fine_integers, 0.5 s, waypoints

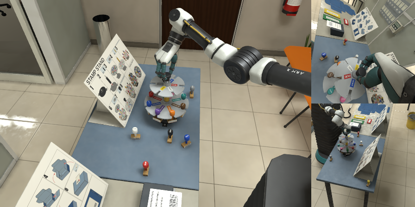R 563 -436 265, -1 1 -100, 42 91 1, 25, tips 14 28 124, 24 68 125, 6 68 125, -11 43 56, -22 41 51. Base. Camera 303 319 888, 27 -65 -71, -93 -37 -1
56323,-43602,26471,-6683,-30524,-148,2466,1438,2814,12385,2437,6804,12512,586,6757,12481,-1054,4283,5570,-2200,4145,5117,0,0,0

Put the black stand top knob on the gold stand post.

56270,-43577,25573,-6681,-30532,-129,985,1751,5800,11194,2198,5206,12013,586,5214,11873,-1077,4311,5529,-2120,4053,5204,1,7,-5
